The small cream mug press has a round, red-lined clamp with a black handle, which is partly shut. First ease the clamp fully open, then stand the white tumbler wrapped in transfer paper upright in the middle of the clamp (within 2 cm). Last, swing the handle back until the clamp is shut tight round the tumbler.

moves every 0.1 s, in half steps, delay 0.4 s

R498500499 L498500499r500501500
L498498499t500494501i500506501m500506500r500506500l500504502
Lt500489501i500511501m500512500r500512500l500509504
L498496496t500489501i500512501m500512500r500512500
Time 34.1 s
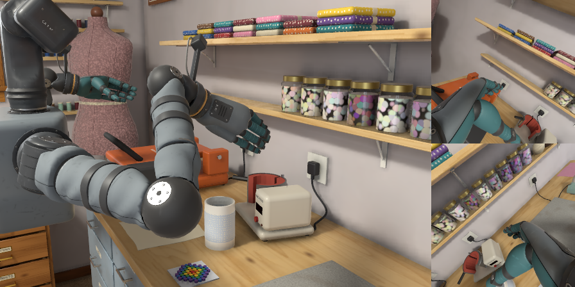C513 R508542467518547586592523468096t515488623i521606624m504606625r487607622l472604602e480553380 L428535560590539482476511403096t515512623i521394624m504394625r487393622l472396602e354581553

Lt500488500i500512500m500512500r500512500
Lt500488500i500511500m500512500r500512500l501505503
Lt500488500i500511500m500512500r500512500l501510503
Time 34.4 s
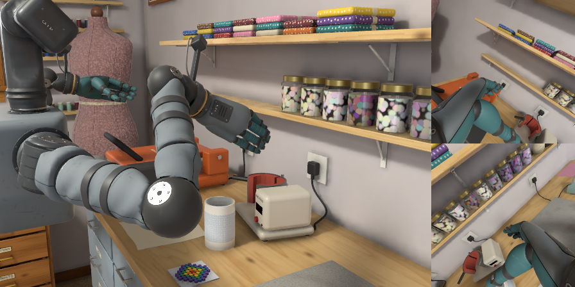C513 R508542467518547586592523468096t515488623i521606624m504606625r487607622l472604602e480553380 L428535560590539482476511403096t515511623i521396625m504395625r487395622l472396603e354581553

Lt500497500i500500499m500501500r500506500
Lt500493500i500502500m500501500r500505500l500509501
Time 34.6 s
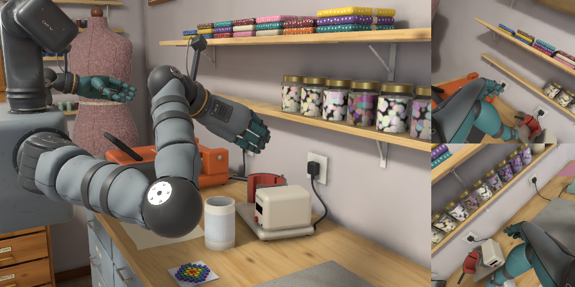C513 R508542467518547586592523468096t515488623i521606624m504606625r487607622l472604602e480553380 L428534560590539482476511403083t515502624i521405626m504404625r487404622l472403606e354581554

Lt500499500i500503500m500503500l500503500
L498498496t500496500i500506500l500503500
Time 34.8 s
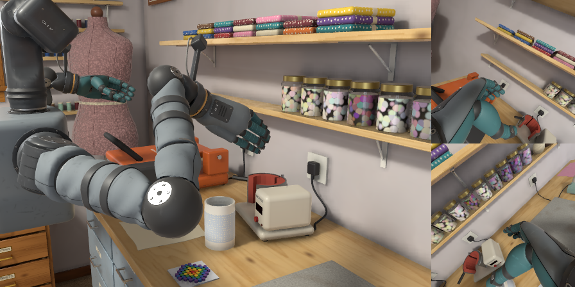C513 R508542467518547586592523468096t515488623i521606624m504606625r487607622l472604602e480553380 L428534560590539482476511403069t515496624i521412626m504411625r488411622l472405607e354580554

Lt500498500m500505500
L497500498t500495500m500501500
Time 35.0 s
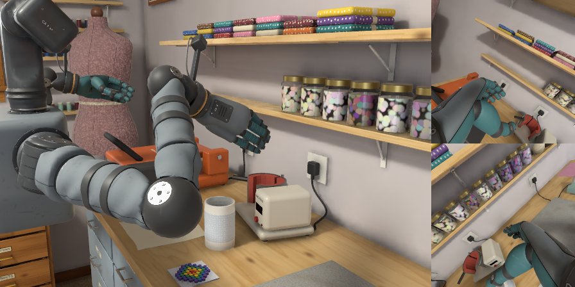C513 R508542467518547586592523468096t515488623i521606624m504606625r487607622l472604602e480553380 L428534560590539482476511403058t515490624i521417625m504416625r488417622l473413609e354580554

L497500498t500499500m500501500
Lt500497500i500503500m500502500
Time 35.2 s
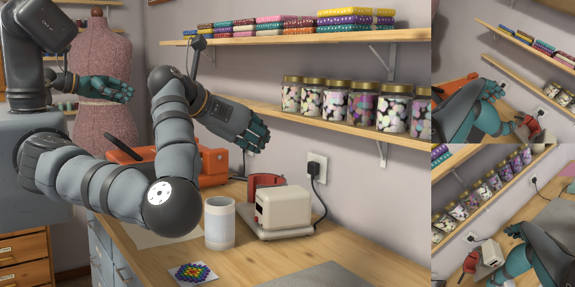C513 R508542467518547586592523468096t515488623i521606624m504606625r487607622l472604602e480553380 L428534560590539482476511403057t515488624i521417625m504416625r488419622l473416609e354580554

Lt500501500i500501500m500501500
L500500500
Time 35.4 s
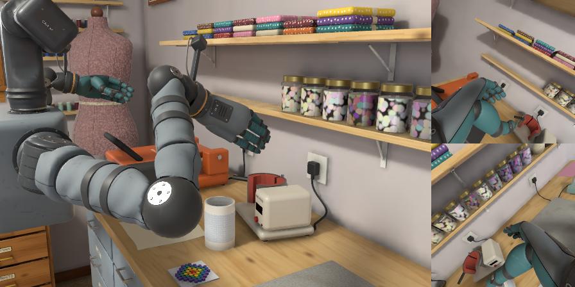C513 R508542467518547586592523468096t515488623i521606624m504606625r487607622l472604602e480553380 L427534560590539482476511403052t515487624i521420625m504419625r488420622l473417609e354580554

L500502507498498499500i500499500
L502504515497498498500e507508500
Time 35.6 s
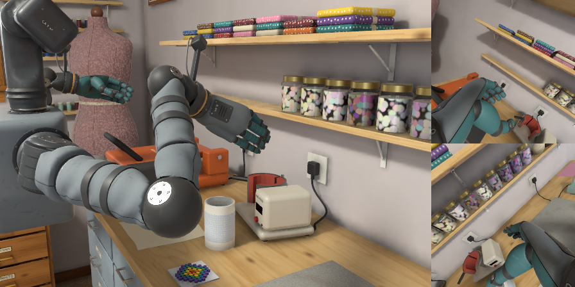C513 R508542467518547586592523468096t515488623i521606624m504606625r487607622l472604602e480553380 L427534560590539482476511403050t515485624i521420625m504420625r488420622l473418609e354581554

L507508523494498499500e513510501
L510512529493496500500e518512501
L514516536491494499500e522516499
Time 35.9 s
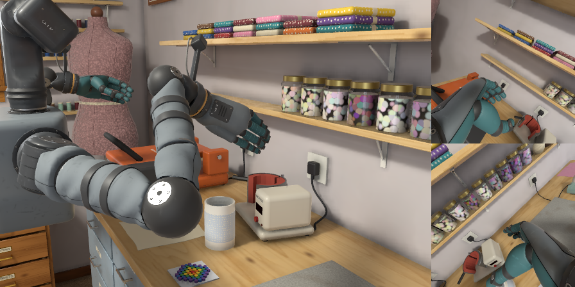C513 R508542467518547586592523468096t515488623i521606624m504606625r487607622l472604602e480553380 L427534560590539482476511403048t515485624i521422625m504421625r488420622l473418609e354580554

L520522540491494499500e524518498
L527530544490494501500e529520498
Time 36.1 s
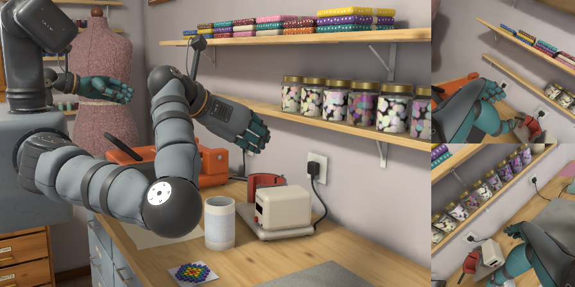C513 R508542467518547586592523468096t515488623i521606624m504606625r487607622l472604602e480553380 L428535562591538482477510403049t515485624i521421625m504421625r488420622l473418609e354581553

L533538547488494505500e535520500
L541546545489494507500e540520498
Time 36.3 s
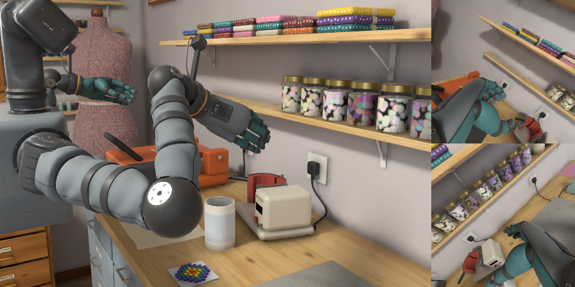C513 R508542467518547586592523468096t515488623i521606624m504606625r487607622l472604602e480553380 L429536565591538482478507403049t515485624i521421625m504421625r488420622l473418609e356583554

L550554541490496508500e543522498
L559560537491498511500e548520498
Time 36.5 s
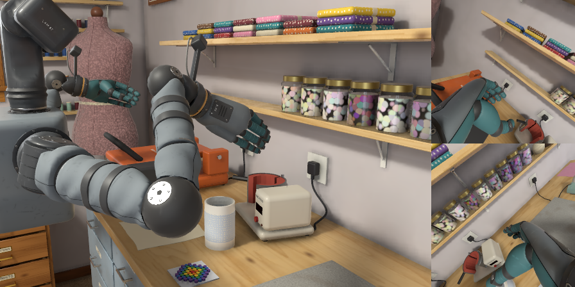C513 R508542467518547586592523468096t515488623i521606624m504606625r487607622l472604602e480553380 L432538570591537483480503402049t515485624i521421625m504421625r488420622l473418609e359585553

L568564531494498515500e555516498
L577568520496500519500e559514495
